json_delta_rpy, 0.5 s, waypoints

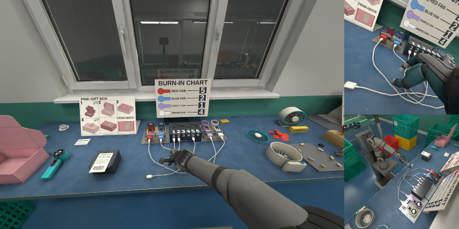R 415 152 90, 10 36 -93, 98 -18 4, 15, tips 13 20 105, 13 58 105, 5 37 63. Base. Camera 29 155 617, 85 -4 -53, -4 -100 0

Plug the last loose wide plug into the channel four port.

{"arm": {"position": {"x": -29.4, "y": 82.3, "z": -49.0}, "rotation": {"roll": -1.7, "pitch": 2.3, "yaw": 15.7}, "thumb": {"thumb_x": 0.1, "thumb_y": -0.1, "thumb_z": 0.0}, "index": {"index_x": -0.5, "index_y": 0.2, "index_z": 0.2}, "middle": {"middle_x": -0.1, "middle_y": 0.0, "middle_z": -0.4}}}
